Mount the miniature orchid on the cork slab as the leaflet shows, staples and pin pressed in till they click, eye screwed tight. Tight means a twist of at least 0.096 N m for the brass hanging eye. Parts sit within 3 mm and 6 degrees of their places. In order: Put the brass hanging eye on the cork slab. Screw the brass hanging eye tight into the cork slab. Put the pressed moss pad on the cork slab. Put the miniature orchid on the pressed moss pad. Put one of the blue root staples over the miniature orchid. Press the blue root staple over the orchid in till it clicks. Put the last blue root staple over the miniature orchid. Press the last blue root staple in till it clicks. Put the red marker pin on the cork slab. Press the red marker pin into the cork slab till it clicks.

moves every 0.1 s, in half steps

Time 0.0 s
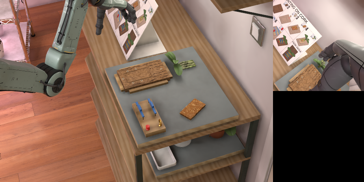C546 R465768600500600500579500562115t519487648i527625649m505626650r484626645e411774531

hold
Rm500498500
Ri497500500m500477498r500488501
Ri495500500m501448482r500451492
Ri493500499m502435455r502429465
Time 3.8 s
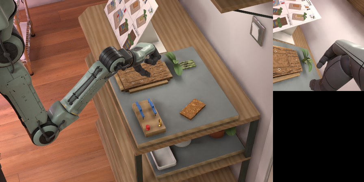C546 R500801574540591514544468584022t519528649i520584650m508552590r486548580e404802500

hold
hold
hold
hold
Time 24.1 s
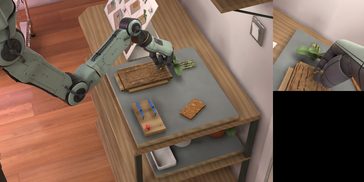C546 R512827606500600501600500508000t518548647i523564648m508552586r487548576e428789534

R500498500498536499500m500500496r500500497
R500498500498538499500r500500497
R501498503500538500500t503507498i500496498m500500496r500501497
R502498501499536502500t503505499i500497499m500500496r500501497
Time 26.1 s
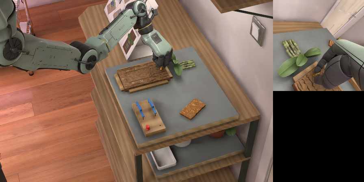C546 R512827607500600500573500432004t515539649i522572650m508553585r486549575e437770555

R498500499500448500500t506470501i497533501m500499505r500499505
R497500498500440500500t502478499i498521499m500500503
R497500498500436500500t501490499i499509499m500500502
R498494499501452498500t501497499
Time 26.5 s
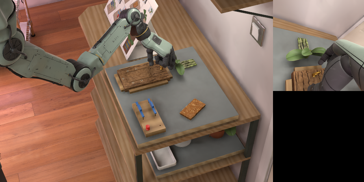C546 R512827606500600500596500471043t519514649i519599650m508552589r486548579e431782544

R500482500501478498500
R500472500501492498500
R501470498501494498500
R503466492504482498500
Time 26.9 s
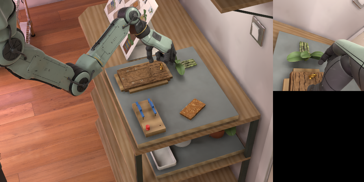C546 R512821606501600501598499480043t519514648i519599650m508552590r486548579e430784541

R508458481506466494500
R512460467508454491500
R519472453508444488500
R523482448507440486500
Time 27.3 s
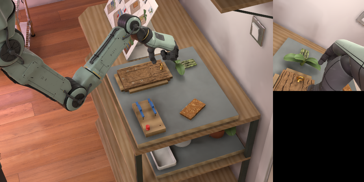C546 R516813598507599507598492518043t519514648i519599650m508552590r486548579e427791530

R523490451508442484500
R521496454508444484500
R519502457505448484500
R516504461504450483500
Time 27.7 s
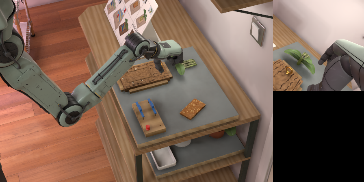C546 R520812589515598516580479556043t519514648i519599650m508552590r486548579e425796516

R517504463504452483500
R517506463502452482500
R517508463500452481500
R517508463500452481500
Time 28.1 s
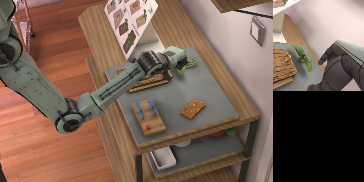C546 R524813581521595524550469581043t519514648i519599650m508552590r486548579e426797509

R517508463499452480500
R517508463497452479500
R517510463497450476500
R516512461495450475500
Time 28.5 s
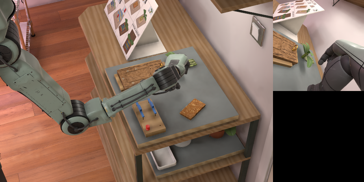C546 R528815573528591532511465593043t519514648i519599650m508552590r486548579e433795505

R519514457493448474500
R520516456493446471500
R521518454492446468500
R522518452490446467500
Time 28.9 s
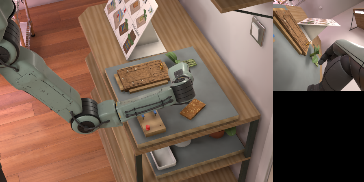C546 R533818563534585540464472589043t519514648i519599650m508552590r486548579e443790502

R524520449487446465500
R523522451486452467500
R521524454488458471500
R518524459490466475500
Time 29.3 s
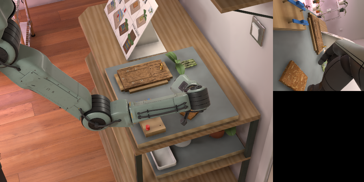C546 R538823553540579547431492572043t519514648i519599650m508552590r486548579e454783500

R514520471492476480500
R509514482493486488500
R503506492496494495500
hold
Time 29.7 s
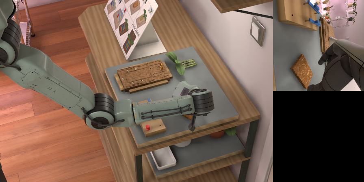C546 R540825550541577549424500565043t519514648i519599650m508552590r486548579e457781499

hold
R501512503499502502500
R501526503
R500534500
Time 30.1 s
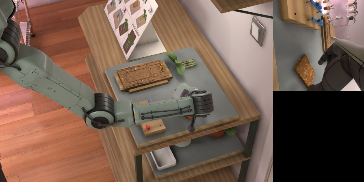C546 R540829550541577548424500565043t519514648i519599650m508552590r486548579e457781499

R500536500
R500530500
R500520500
R500510500
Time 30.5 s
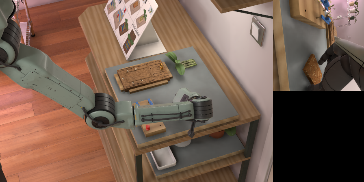C546 R540835550541577548424500565043t519514648i519599650m508552590r486548579e457781499

hold
R500502500499500502500
R500502500
hold
Rt502500501
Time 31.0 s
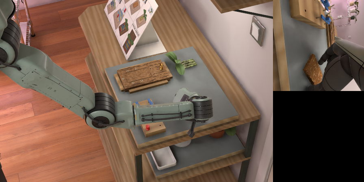C546 R540835550541578548424500565043t518514649i519599650m508552590r486548579e458780499

hold
R500504500i501499500
hold
Rt503499500
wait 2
Rt502503500i500497500
Rt501505500i500495500
hold
Ri500495500
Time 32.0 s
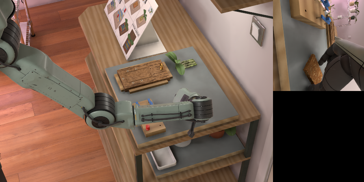C546 R540835550541578548424500565039t518516649i519596650m508552590r486548579e458780499

Rt502505500i501495500
Ri501495500
Ri501495500
Rt502504500i501495500
Rt502504500i501495500
Rt501504500i500495500
Rt501505500i500494500
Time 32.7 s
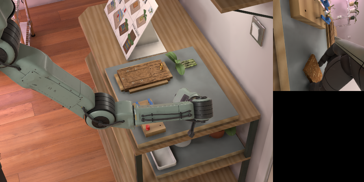C546 R540835550541578548424500565032t518520649i519591650m508552590r486548579e458780499

Rt502500500i501498500
Rt502504499i501496499m500500499
Rt502507499i501492499m500500496r500500497
R500498500i501492499r500500496
R500486500t502507499m500500496
R493476507500502500500t501508499m500500496r500500497
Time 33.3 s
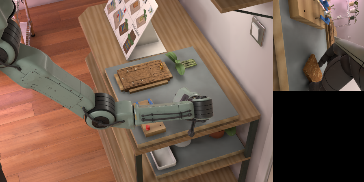C546 R540834550541578548424500565031t519521649i519590650m508552586r486548576e458781499

R482476517500504500500m500500496r500500497
R468482527500506500500
R456484538499510502500i501493499m500500496r500501497
R444486552499514502500r500501497
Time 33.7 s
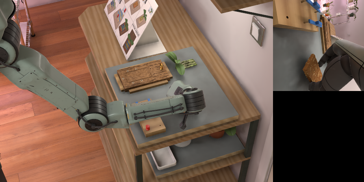C546 R534829555543578545428500569031t519521648i519590650m508552581r486548573e449786501

R434486560499518502500
R424486567499522502500m500501497r500501497
R417486575500524500500
R412488579501526498500
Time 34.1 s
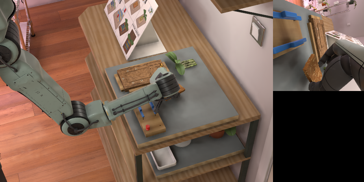C546 R517826570549580536441500580031t519521648i519590650m508553577r486550569e430796504

R412490579501526498500t500507499r500501499
R412492579503526499500
R415496574504524498500
R421498568502520497500
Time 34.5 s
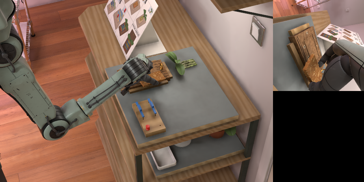C546 R498824586556579525458501591031t519521648i519589650m508553577r486551568e412801504

R435502558502514497500
R450506546503510499500
R466510530503506499500
R479510517503504499500
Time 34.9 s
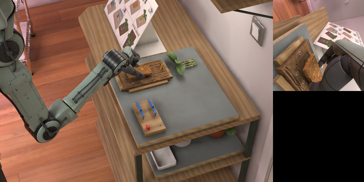C546 R486825596559578520467501594031t519521648i519589650m508553577r486551568e404802503

hold
R499502502
R500502500500498500500
hold
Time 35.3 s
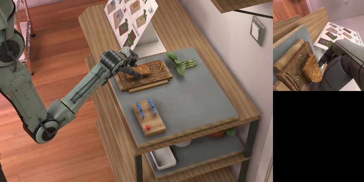C546 R485826597560578521468500595031t519521648i519589650m508553577r486551568e404802503

hold
R501508503t499507499
R502516504
R502514504
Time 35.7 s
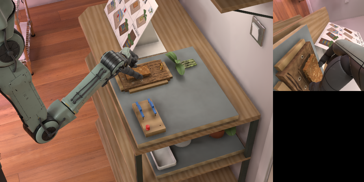C546 R486828598560578521467500595031t518521648i519589650m508553577r486551568e404802503

R500510500
R498506496
R496502495
R497500498
